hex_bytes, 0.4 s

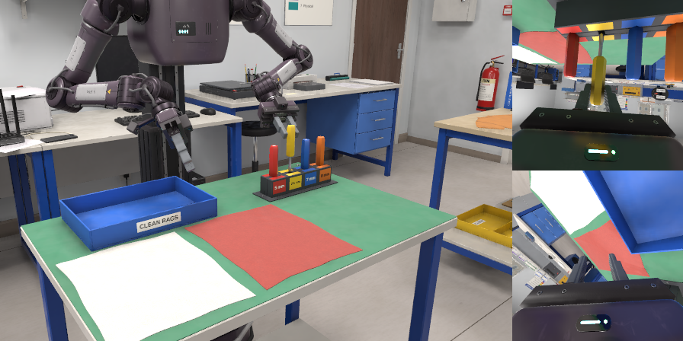R -158 312 1034, 43 71 -56, 2 61 79, 42. L 98 294 1267, 32 47 -82, 93 0 36, 25. Base. Camera 1264, 0 31 95, 100 -1 0

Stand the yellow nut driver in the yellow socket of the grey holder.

8008008008008008009F19798068CB800800800FFA800800800
